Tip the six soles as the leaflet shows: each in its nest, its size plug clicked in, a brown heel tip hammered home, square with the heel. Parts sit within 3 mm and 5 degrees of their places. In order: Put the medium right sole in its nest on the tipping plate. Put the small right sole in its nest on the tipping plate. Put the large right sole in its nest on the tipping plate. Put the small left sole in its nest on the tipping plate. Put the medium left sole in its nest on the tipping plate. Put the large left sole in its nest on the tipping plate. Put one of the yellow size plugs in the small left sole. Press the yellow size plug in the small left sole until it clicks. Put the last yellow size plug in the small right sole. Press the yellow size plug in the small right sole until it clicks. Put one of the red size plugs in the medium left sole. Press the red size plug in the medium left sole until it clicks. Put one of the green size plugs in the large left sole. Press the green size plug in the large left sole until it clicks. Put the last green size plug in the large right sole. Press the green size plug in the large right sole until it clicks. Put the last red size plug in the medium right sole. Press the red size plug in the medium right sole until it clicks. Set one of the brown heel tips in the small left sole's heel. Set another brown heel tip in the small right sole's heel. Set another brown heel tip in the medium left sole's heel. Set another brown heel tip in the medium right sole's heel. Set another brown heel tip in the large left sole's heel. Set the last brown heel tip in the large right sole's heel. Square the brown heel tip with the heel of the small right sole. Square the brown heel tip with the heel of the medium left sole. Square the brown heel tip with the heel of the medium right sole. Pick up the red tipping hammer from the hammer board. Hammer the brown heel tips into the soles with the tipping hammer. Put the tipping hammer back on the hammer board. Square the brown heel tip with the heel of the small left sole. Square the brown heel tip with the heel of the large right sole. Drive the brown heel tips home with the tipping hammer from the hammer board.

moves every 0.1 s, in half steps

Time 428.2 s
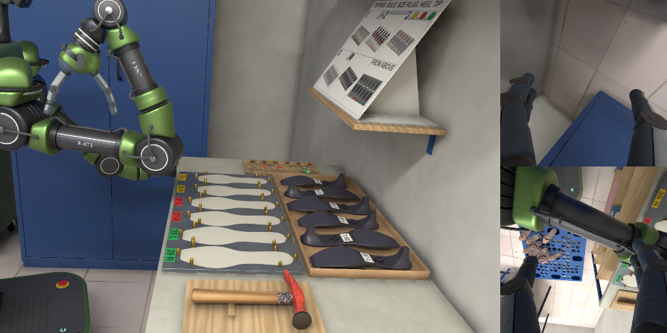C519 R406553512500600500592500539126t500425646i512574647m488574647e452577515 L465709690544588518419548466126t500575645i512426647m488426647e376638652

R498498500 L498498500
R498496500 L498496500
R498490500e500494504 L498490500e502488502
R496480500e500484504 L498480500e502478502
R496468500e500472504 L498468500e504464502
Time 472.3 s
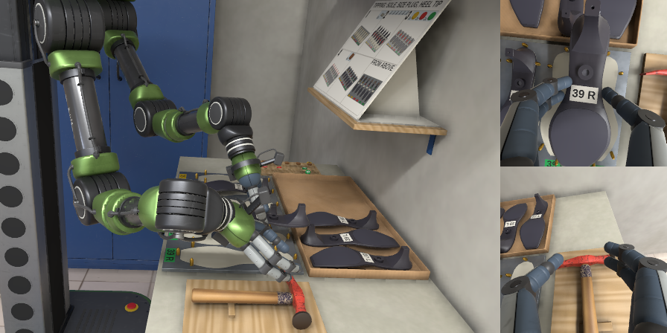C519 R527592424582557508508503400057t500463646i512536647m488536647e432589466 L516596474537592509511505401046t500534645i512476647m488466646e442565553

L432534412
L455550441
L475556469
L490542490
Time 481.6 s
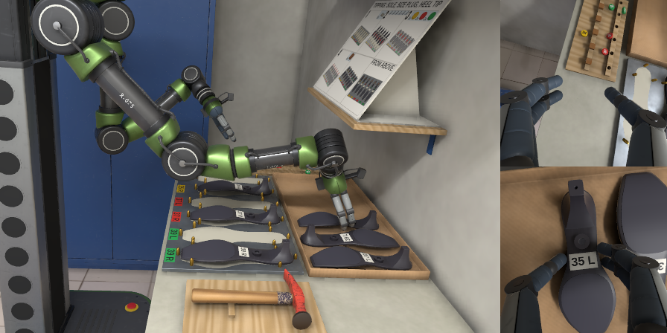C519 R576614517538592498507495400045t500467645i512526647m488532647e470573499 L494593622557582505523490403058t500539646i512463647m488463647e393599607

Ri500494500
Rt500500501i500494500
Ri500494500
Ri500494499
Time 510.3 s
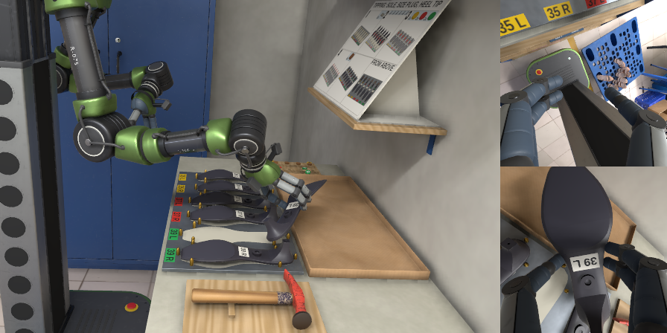C519 R537593489573567516557453433053t500465645i512536646m488534646e425563492 L429587562501591458465461415058t500539646i512463647m488463647e350553616

R468498499456450481500
R470494499454450483500
R468494499452452487500
R468492499450452489500
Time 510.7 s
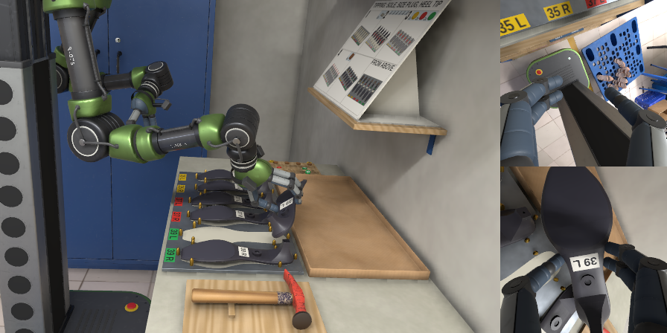C519 R531593489575563520566432469053t500465645i512536646m488534646e421564494 L429587562501591458465461415058t500539646i512463647m488463647e350553616

R466492499450454489500
R466492499450454491500
R466488499450452493500
R466484497450452497500
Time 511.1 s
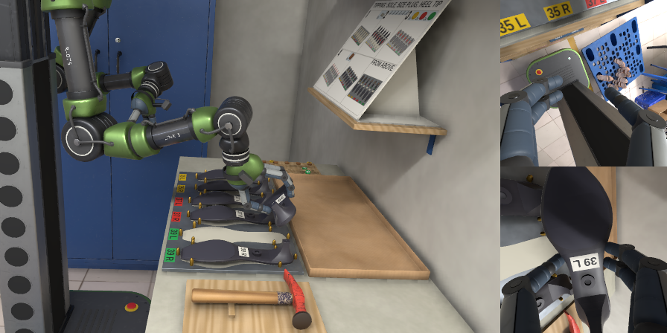C519 R526592488572565522566425507053t500465645i512536646m488534646e417565496 L429587562501591458465461415058t500539646i512463647m488463647e350553616

R466480497450452499500
R468476499450454499500
R468472499450454503500
R466468499452454507500
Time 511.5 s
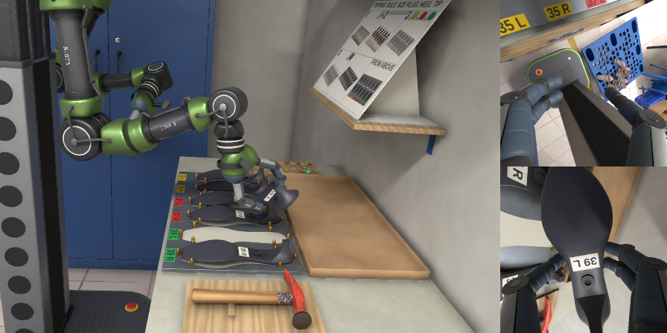C519 R521588488566572521559432544053t500465645i512536646m488534646e414565497 L429587562501591458465461415058t500539646i512463647m488463647e350553616

R466466499452452511500
R466468499454452513500
R468474499456450513500
R468482499456450515500
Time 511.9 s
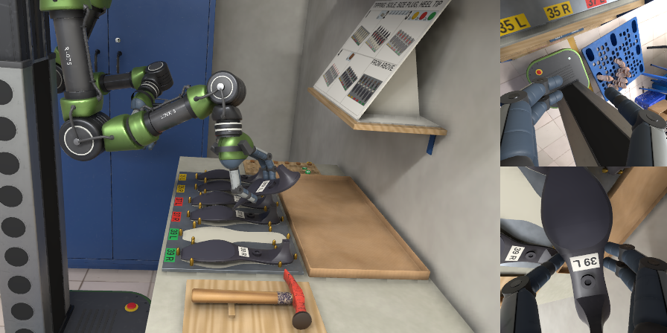C519 R516584488556581519546451574053t500465645i512536646m488534646e414565497 L429587562501591458465461415058t500539646i512463647m488463647e350553616

R468496499458450519500
R470508499459450523500
R470518499461448525500
R472524499463448527500
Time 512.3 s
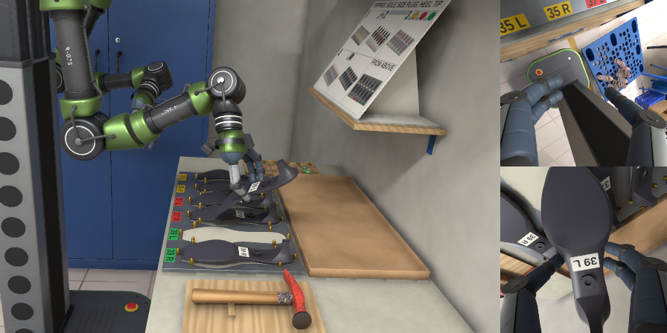C519 R511585488541590513527475593053t500465645i512536646m488534646e414565498 L429587562501591458465461415058t500539646i512463647m488463647e350553616

R474534499467452533500
R480546502473458541500
R486560502479464550500
R490570502485470558500
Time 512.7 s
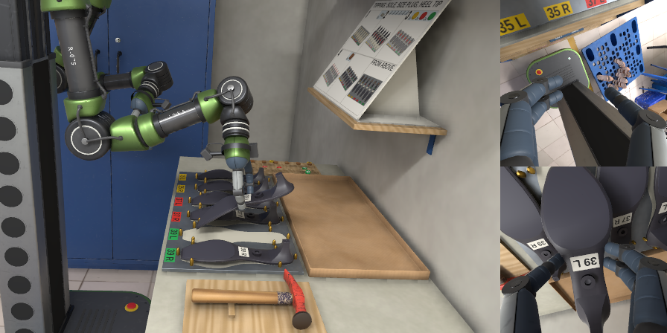C519 R507594487516599506507493599053t500465645i512536646m488534646e417565498 L429587562501591458465461415058t500539646i512463647m488463647e350553616

R494570500491478562500
R498564500492484564500
R500550500495492556500
R500538502497496546500
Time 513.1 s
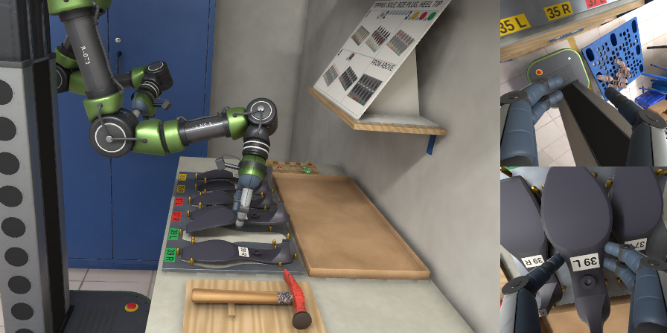C519 R506603487486599502500498600053t500465645i512536646m488534646e429562499 L429587562501591458465461415058t500539646i512463647m488463647e350553616

R500522502499500530500
hold
hold
R498498500500500500500
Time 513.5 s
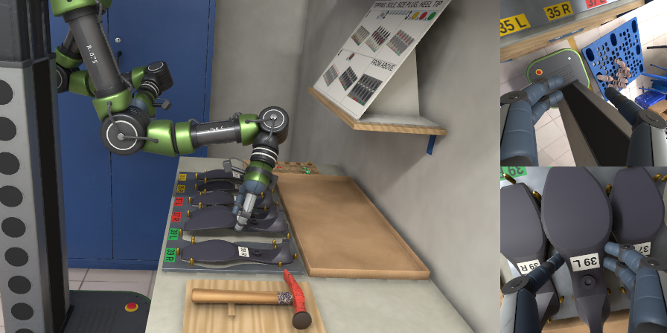C519 R506606488473596502500498600053t500465645i512536646m488534646e436560500 L429587562501591458465461415058t500539646i512463647m488463647e350553616

hold
R498498500
R498504498500498498500
R498512498500498496500
R498520498500498494500
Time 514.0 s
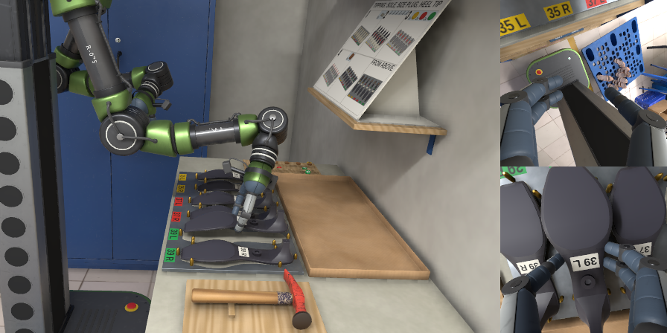C519 R506607487474596501499498600053t500465645i512536646m488534646e435561500 L429587562501591458465461415058t500539646i512463647m488463647e350553616

R498526498
R498526500500500498500
R498526500500500502500
R500520500
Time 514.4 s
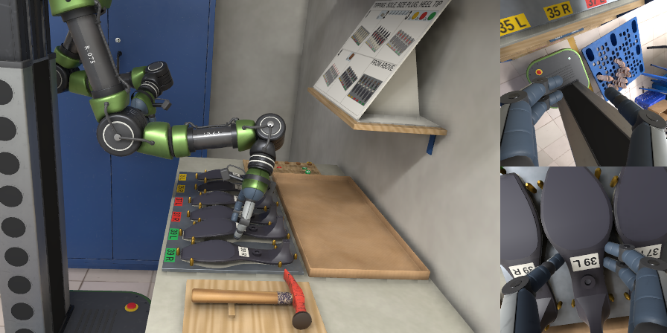C519 R506611487475597501499498600053t500465645i512536646m488534646e434561500 L429587562501591458465461415058t500539646i512463647m488463647e350553616

R500512500500500502500
hold
hold
hold
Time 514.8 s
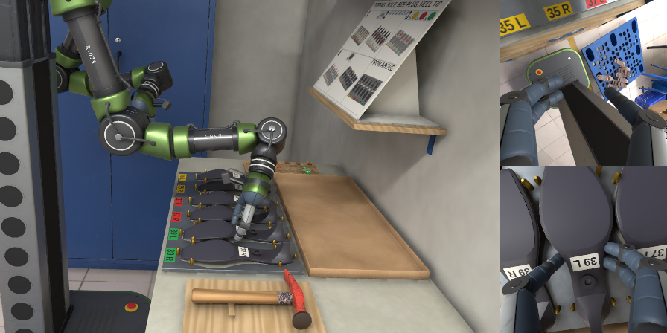C519 R506613487474596501499498600053t500465645i512536646m488534646e434561500 L429587562501591458465461415058t500539646i512463647m488463647e350553616

Rt500511498i500487497m500494499
Rt500504500i500495500m500498500
Rt500499500i500501500m500501500
Rt500498500i500502500m500502500
R498494500
R498472500500500492500
R496446500500500484500
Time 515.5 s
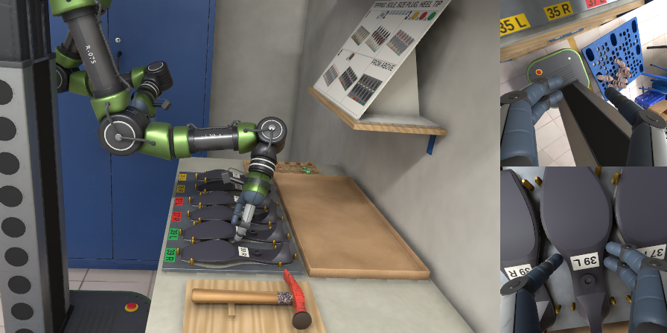C519 R506612487474596501499498600058t500462645i512539647m488536646e434561500 L429587562501591458465461415058t500539646i512463647m488463647e350553616

R494428500501500470500i500499500m500501500
R492424500501500462500i500498500
R492430500499500464500
R494440500497500470500i500499500
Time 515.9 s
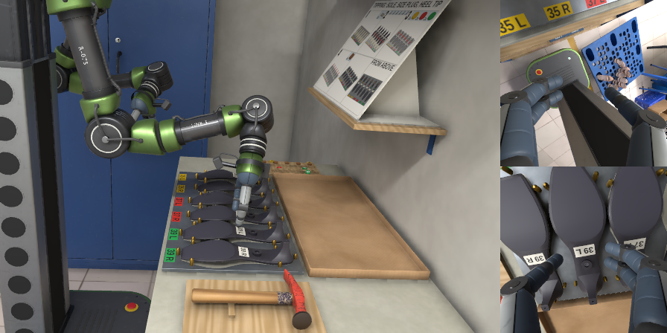C519 R506600487492600502499498600058t500462645i512537646m488536646e426563499 L429587562501591458465461415058t500539646i512463647m488463647e350553616

R496460502496500482500
hold
hold
hold
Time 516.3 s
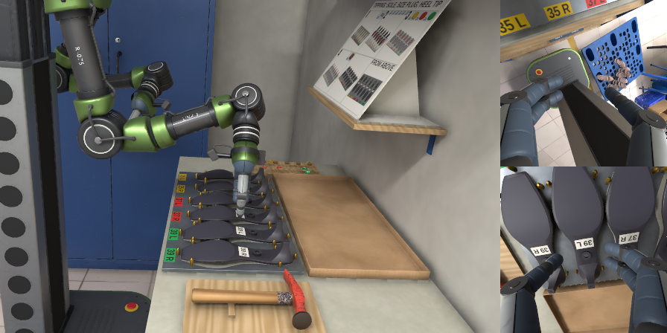C519 R506596487500600500499500600057t500462645i512537647m488536646e423564499 L429587562501591458465461415058t500539646i512463647m488463647e350553616

hold
B500504502
B498514509
B495528518
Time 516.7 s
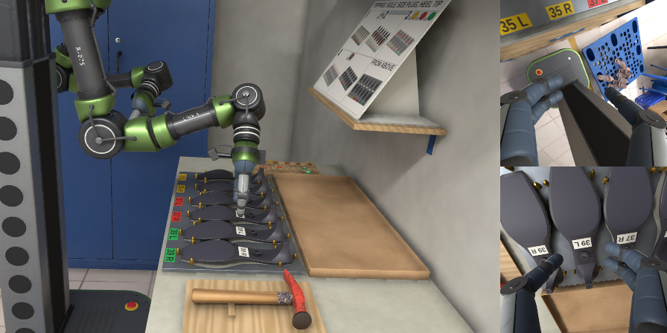C519 R506596488500600500498500600057t500462645i512537647m488536646e423564502 L429587563501591458465461415058t500539646i512463647m488463647e349553618

B493542526
B491552532
B490558535
B490558536
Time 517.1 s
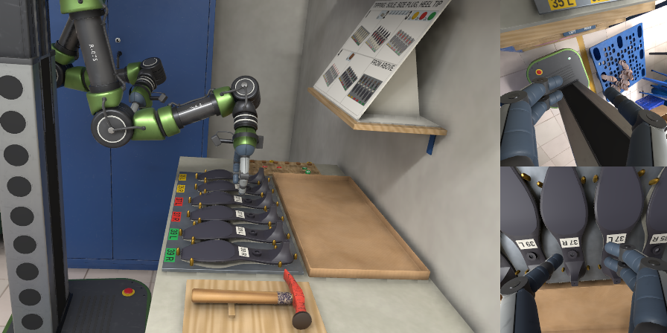C519 R505596523500600500489500599057t500462645i512537646m488536646e421564526 L421587590505590458474460412058t500539646i512463647m488463647e337553634

B491553533
B493544528
B495533521
B497518512
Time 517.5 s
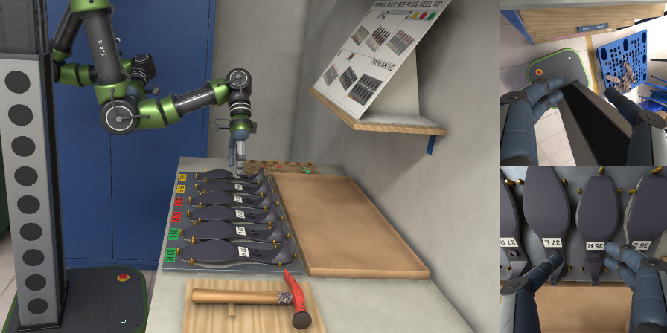C519 R501595552500600500481500598057t500462645i512537646m488536646e418564548 L412587612509590458481460410058t500539646i512463647m488463647e325553650

B500509506
R502502492 B507513510
B514527520
B519540529
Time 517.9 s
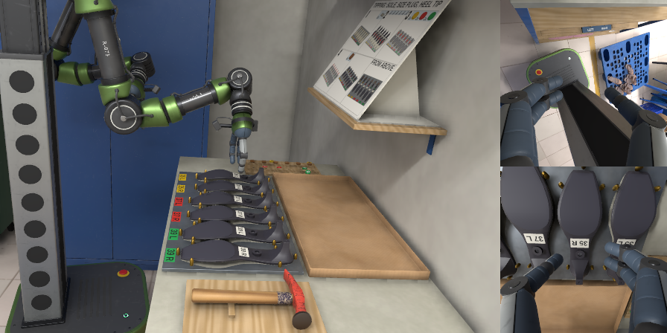C519 R503596561500600501477499597057t500462645i512537647m488536646e420564557 L412587618510591460484462409058t500539646i512463647m488463647e324553656

B522549533
B523551535
B522547532
B517537526
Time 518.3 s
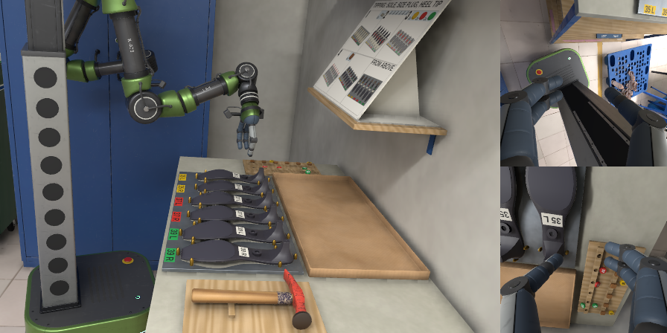C519 R509595601500600499468501595057t500462645i512537646m488536646e426564585 L412587649514590459493460409058t500539646i512463647m488463647e321553673

B511523517
hold
hold
hold
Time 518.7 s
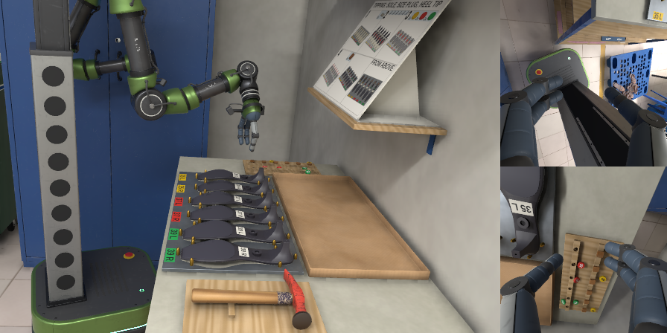C519 R509596611500600500465500594057t500462645i512537646m488536646e427564593 L412587656516590460496460408058t500539646i512463647m488463647e319553679

hold
hold
hold
hold
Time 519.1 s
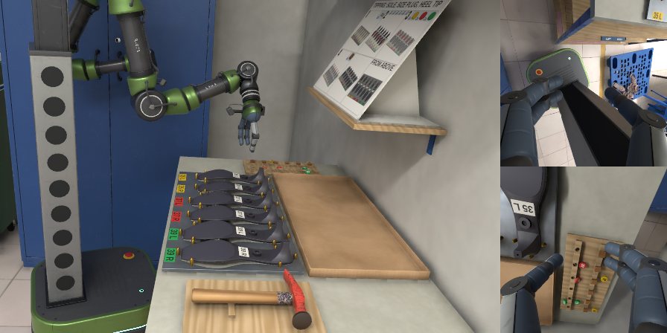C519 R510596610500600500465500594057t500462645i512537646m488536646e428564593 L412587655516591460496461408058t500539646i512463647m488463647e319553678

hold
hold
Rt500499500m500501500
Rt500492502i500507502m500508502
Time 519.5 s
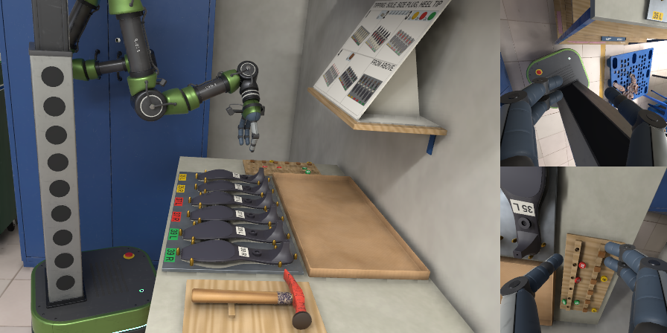C519 R509596610500600500465500594058t500462645i512537646m488537646e428564593 L412587655516591461496461408058t500539646i512463647m488463647e319553678

Rt500483503i500517503m500517503
Rt500471502i500530501m500529501
Rt500473499i500529498m500528498
Rt500482498
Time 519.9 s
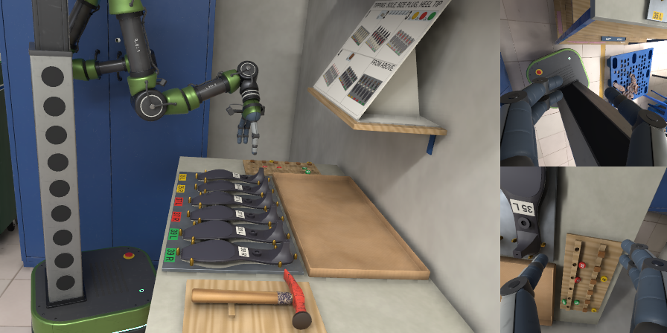C519 R509596610500600500465500594112t500435648i512565649m488564649e428564593 L412587655516591460496461408058t500539646i512463647m488463647e319553678

Rt500490498i500509498m500510498
hold
Rt500498499
R502500501t500505499i500494500m500494500
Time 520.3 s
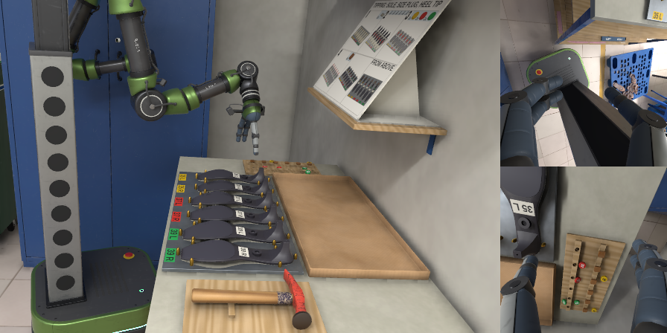C519 R509596610500600500465500594126t500425646i512574647m488574647e428564593 L412587655516591461496461408058t500539646i512463647m488463647e319553678

R509500504500496500500t500512500i500488500m500488500
R519502507500492500500t500511500i500489500m500489500
R525502512500490500500t500511499i500490499m500489499
R529504513500488500500t500510499i500490499m500489499
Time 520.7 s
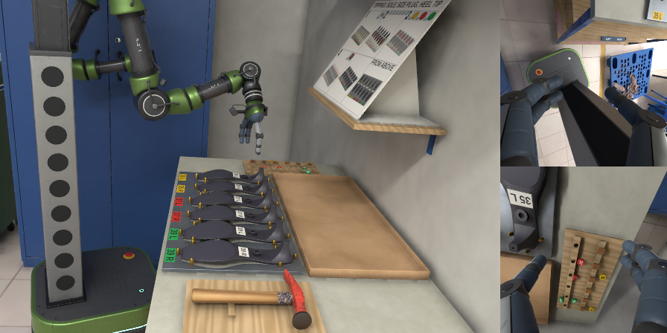C519 R513596612500600500461500592102t500440646i512559647m488558647e429563594 L412587655516591461496461408058t500539646i512463647m488463647e319553678

R533504515500486500500t500511500i500489500m500489500
R535506514501484498500t500512500i500488500m500488500
R541506516501484498500t500512497i500488497m500487495
R544506519501482498500t500512493i500488493m500488492
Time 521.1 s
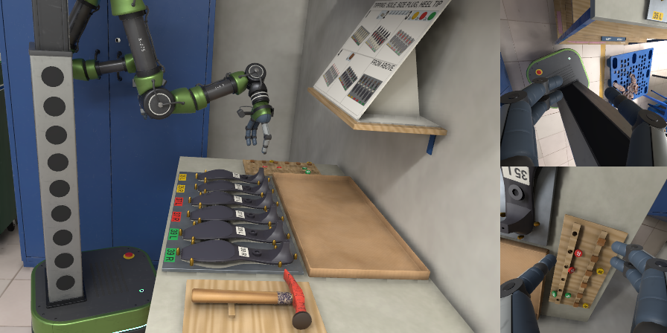C519 R519597614500600500454500589071t500455644i512544645m488542644e433562596 L412587655516591461496461408058t500539646i512463647m488463647e319553678

R548506521500482500500t500513486i500487486m500487485
R548506521500480500500t500512487i500488487m500489488
R550506521501480498500t500511491i500490491m500489493
R548506521501480498500t500511496i500490497m500490498
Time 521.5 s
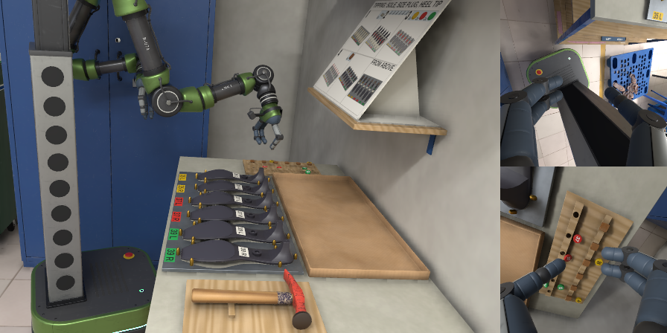C519 R527599618500600500444500583042t500470630i512529631m488528631e439560598 L412587655516591461496461408058t500539646i512463647m488463647e319553678

R548506521501480498500t500509499i500489499m500489500
R548506519501480498500i500495500m500495500
R548508519500480500500t500505500i500495500m500495500
R550506520500482500500t500501499i500499499m500499499
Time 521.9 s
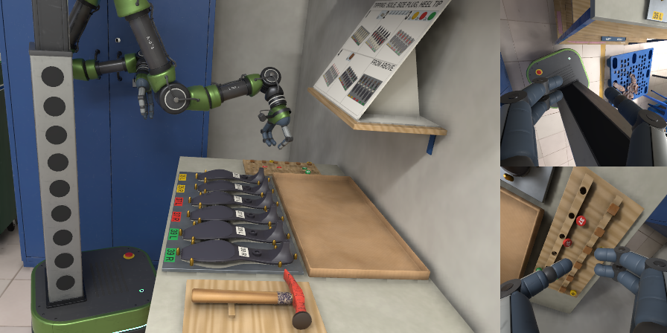C519 R535600621499600500435500576025t500478630i512521631m488520631e445558601 L412587655516591461496461408058t500539646i512463647m488463647e319553679

R550506521500482500500t500504498i500496499m500496499
R550506521501480498500t500501500i500499500m500499500
R548506521501480498500t500504499i500497499m500497499
R548508521501480498500t500500501i500500501m500500501
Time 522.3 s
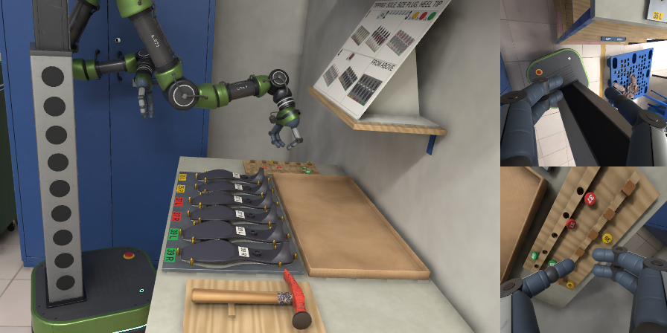C519 R543601624499600500428500569020t500481629i512518630m488517630e451555603 L412587655516591461496461408058t500539646i512463647m488463647e319553679

R550506521501480498500t500501500i500499500m500499500
R550508521501480498500t500500501m500501501
R550506521501480498500
R548506519501482498500
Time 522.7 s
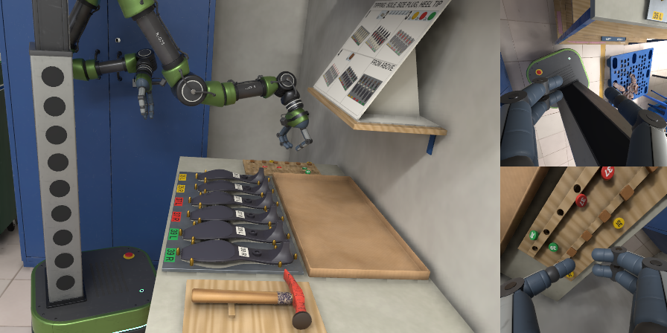C519 R551603628500600500420500560020t500481629i512518630m488518631e457552605 L412587655516591461496461408058t500539646i512463647m488463647e319553679

R548506519500482500500
R548506519500482500500
R546510520500482500500
R542512519501482498500
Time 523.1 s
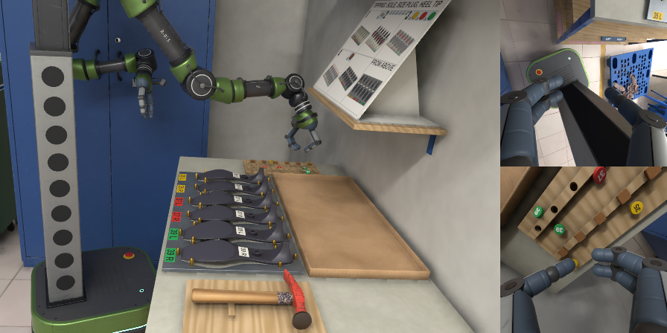C519 R558604631499600500415500553020t500481629i512518630m488518631e464547608 L412587655516591461496461408058t500539646i512463647m488463647e319553679

R542514519501482498500
R540514518501484498500
R533516515501486498500
R525518512501488498500
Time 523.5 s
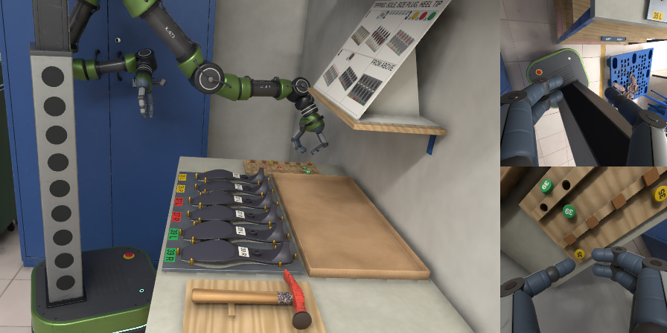C519 R566607634500600500410500545020t500481629i512518630m488518631e470542610 L412587655516591461496461408058t500539646i512463647m488463647e319553678

R517520507
R509524504
R506524502502496501500
R504524501
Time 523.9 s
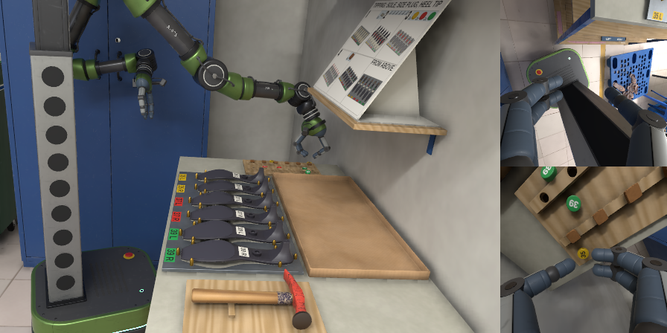C519 R568611635500600500409500542020t500481629i512518630m488518631e473539611 L412587655516591461496461408058t500539646i512463647m488463647e319553679

hold
hold
hold
hold
R498508499499500497500
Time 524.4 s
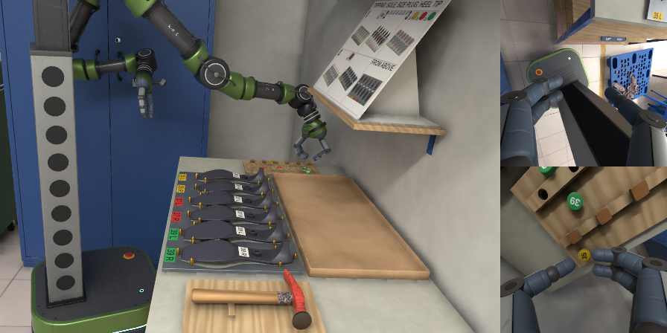C519 R568613635500600501409499541020t500481629i512518630m488518631e474538611 L412587655516591461496461408058t500539646i512463647m488463647e319553678

R498518499
R498526499
R498524499
R498518499
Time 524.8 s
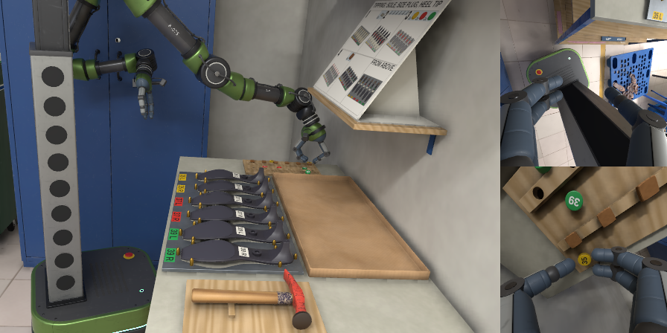C519 R568616635500600500409500541020t500481629i512518630m488518631e475537611 L412587655516591461496461408058t500539646i512463647m488463647e319553678

hold
hold
hold
hold
Rt500505500i500495500m500494499
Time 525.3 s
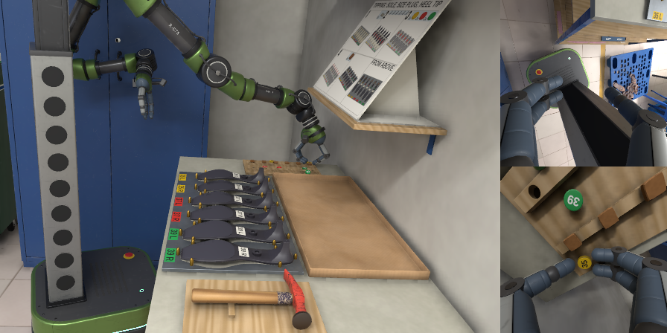C519 R568618635501600500409500541020t500481630i512518630m488518631e475536611 L412587655516591461496461408058t500539646i512463647m488463647e319553679

hold
Rt500505500
Rt500505500i500495500m500495500
Rt500501500i500495500m500500501
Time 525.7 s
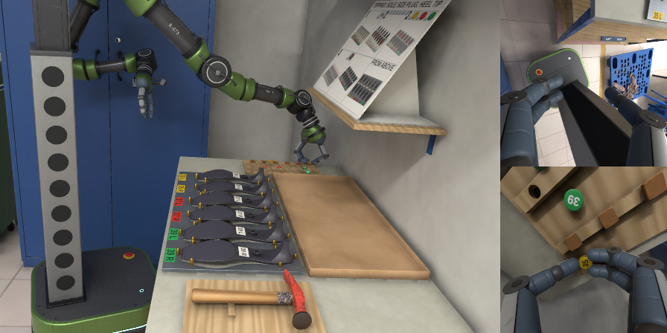C519 R568618635501600500409501541009t500487630i512512631m488512631e475536611 L412587655516591461496461408058t500539646i512463647m488463647e319553678

Rt500499500i500495500m500501500
Rt500502499i500500499m500498499
Rt500505497i500500499m500496498
R498486499t500505498i500501499m500498499
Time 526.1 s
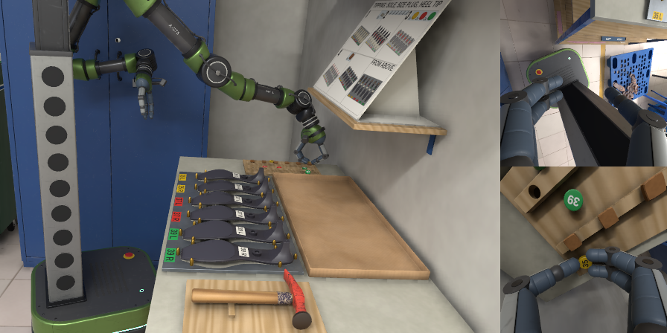C519 R568618635501600500409500541008t500487629i512512630m488512631e475536611 L412587655516591461496461408058t500539646i512463647m488463647e319553678

R498462499i500499499m500498499
R487444489500504500500
R465436469500512500500i500498499m500497499
R434448442500520500500
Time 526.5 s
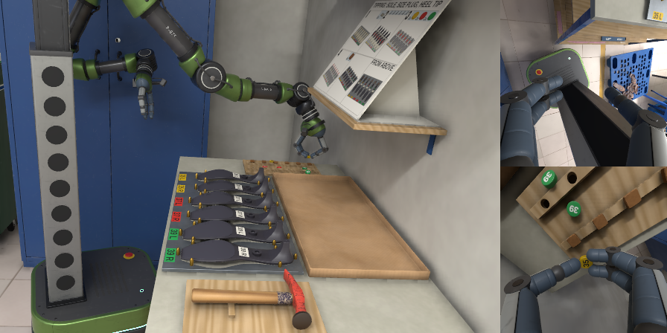C519 R566610632501600500410501544007t500488629i512512630m488513631e471540610 L412587655515591460496461408058t500539646i512463647m488463647e319553678

R410466422500528500500t500503498i500497499
R394482407499534502500m500496498
R388490401499538502500
R387492398499538502500
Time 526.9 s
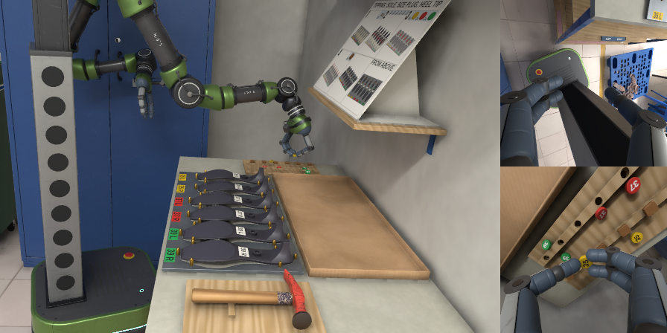C519 R550606618501600500420501560007t500488629i512511630m488512631e456553602 L412587655515591460496461408058t500539646i512463647m488463647e319553678

R385494397499538502500t500504498
R386494396499538502500
R385494397499538502500
R385494397499538502500
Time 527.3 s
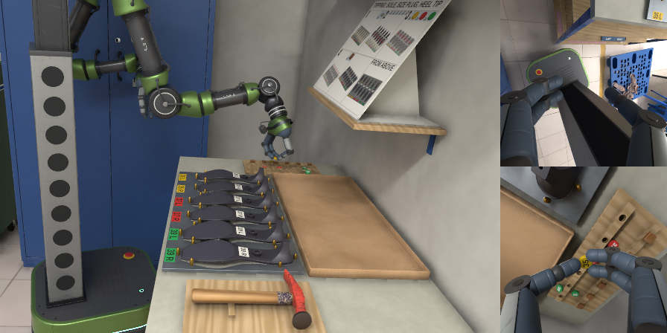C519 R532605602501600500434500575007t500488629i512511630m488512631e439561594 L412587655515591460496461408058t500539646i512463647m488463647e319553678

R385494397499538502500
R387498398499538502500
R390506401500538500500
R408522417500532500500
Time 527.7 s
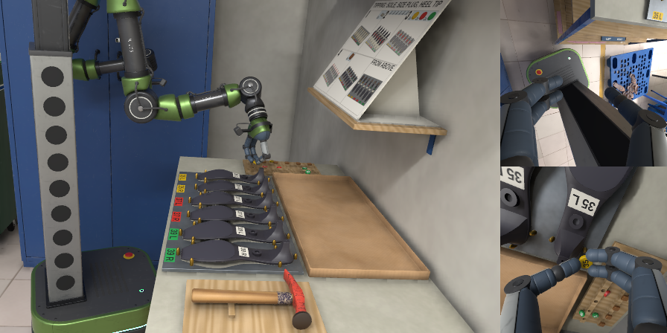C519 R515605586501600501450500587007t500488629i512511630m488512631e424565588 L412587655515591460496461408058t500539646i512463647m488463647e319553678

R436540443
R465544469499512502500
hold
R495516496497502501500
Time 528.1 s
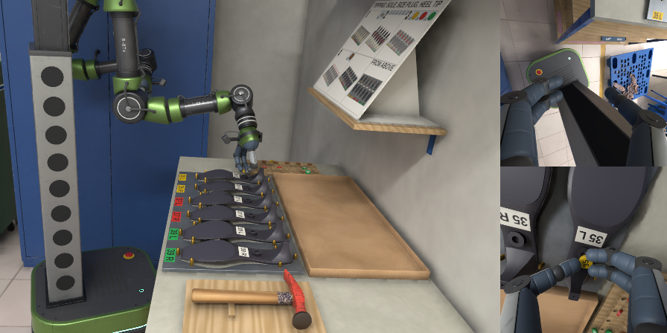C519 R509611581500600500457500590007t500488629i512511630m488512631e416565587 L412587655516591461496461408058t500539646i512463647m488463647e319553678

hold
hold
hold
hold
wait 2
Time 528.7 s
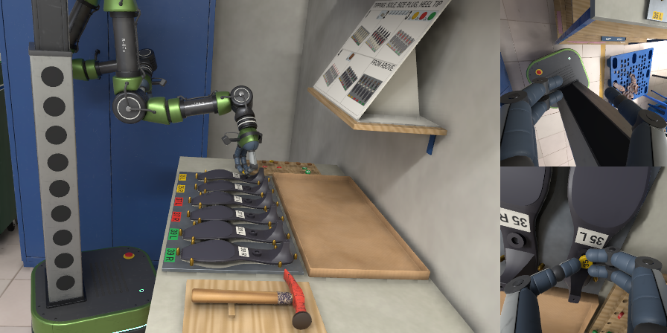C519 R509612580500600499457501590007t500488629i512511630m488512631e416565587 L412587655516591461496461408058t500539646i512463647m488463647e319553678

R499498502t500503499i500497498
hold
hold
hold
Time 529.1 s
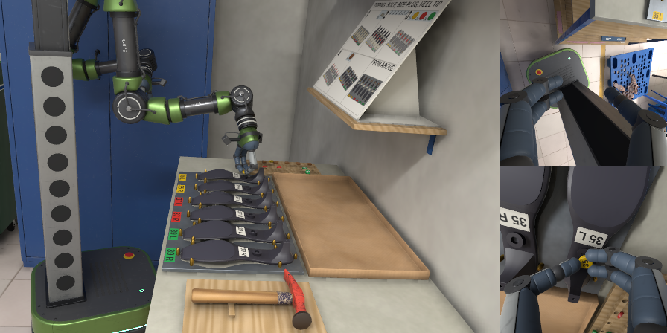C519 R509612581500600499457501590007t500488630i512511630m488512630e416565587 L412587655516591461496461408058t500539646i512463647m488463647e319553678

R499506497502500501500
R497514497
R497514497
hold
